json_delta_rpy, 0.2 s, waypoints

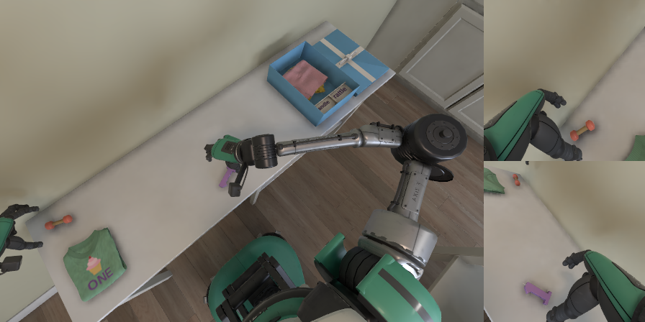R 472 -180 129, 0 0 -100, 93 36 0, 89, tips 15 -4 125, 24 98 126, 6 101 125, -9 40 66, -21 39 59. L 673 347 117, 15 -7 -99, -92 34 -17, 86, tips 15 2 125, 23 -97 126, 6 -100 125, -10 -40 66, -22 -39 59. Base. Camera 276 -77 759, 26 -22 -94, -64 -77 1

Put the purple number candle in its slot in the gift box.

{"right": {"position": {"x": -0.2, "y": 0.7, "z": -9.7}, "grip": 0.86, "thumb": {"thumb_x": 0.1, "thumb_y": 3.1, "thumb_z": 0.0}, "index": {"index_x": -0.1, "index_y": -3.6, "index_z": 0.0}, "middle": {"middle_x": 0.0, "middle_y": -4.9, "middle_z": 0.0}, "ring": {"ring_x": 0.1, "ring_y": 0.1, "ring_z": 0.0}, "little": {"little_x": -0.3, "little_y": 0.1, "little_z": 0.2}}, "left": {"position": {"x": 3.9, "y": 0.3, "z": -8.6}, "rotation": {"roll": 0.4, "pitch": 0.3, "yaw": 0.0}, "grip": 0.84, "thumb": {"thumb_x": 0.0, "thumb_y": -2.6, "thumb_z": -0.5}, "index": {"index_x": 0.0, "index_y": 2.6, "index_z": -0.2}, "middle": {"middle_x": 0.0, "middle_y": 4.9, "middle_z": 0.0}, "ring": {"ring_x": 0.0, "ring_y": -0.1, "ring_z": 0.8}, "little": {"little_x": 0.2, "little_y": -0.1, "little_z": -0.2}}, "base": {"forward": 0.0, "left": -0.1, "turn_left": 0.0}}
